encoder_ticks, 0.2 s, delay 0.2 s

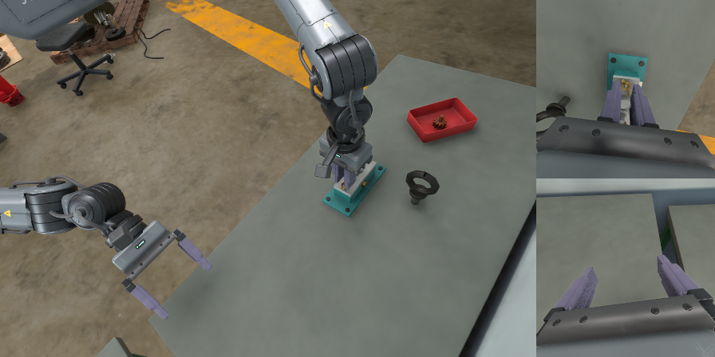R joints 12 50 -52 110 13 -49 -132, 524 -244 954, 79 0 -62, 10 -99 12, 94. L joints 73 6 -105 36 -66 3 -151, 602 145 894, 0 0 -100, -100 7 0, 19. Torso joints 561. Base. Camera 818 -193 1456, -51 34 -79, 73 65 -20
2187,2611,1451,3298,2195,1485,541,94,2873,2114,852,2452,1297,2083,329,19,561,0,0,2048

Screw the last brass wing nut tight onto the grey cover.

2187,2611,1451,3298,2195,1485,541,94,2838,2114,975,2415,1261,1984,721,19,561,0,0,2048
